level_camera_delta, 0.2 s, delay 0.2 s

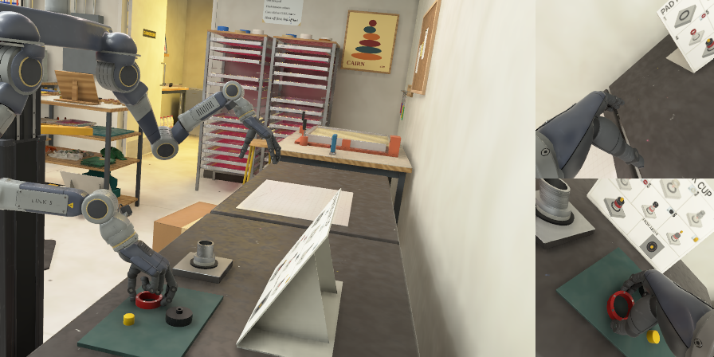R -211 522 1016, 0 100 0, 100 0 0, 53, tips 15 10 125, 24 79 125, 6 79 125, -10 40 66, -21 39 59. L -2 283 1608, 0 100 0, -96 0 27, 96, tips 15 12 123, 21 -106 124, 4 -106 125, -13 -107 122, -28 -104 102. Base. Camera 1286, 2 21 98, 99 -11 0

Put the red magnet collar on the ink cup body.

R500498500500500500481t502536492i499484497m500483496r500500495l501500497 L500500500500500500500 B500500500
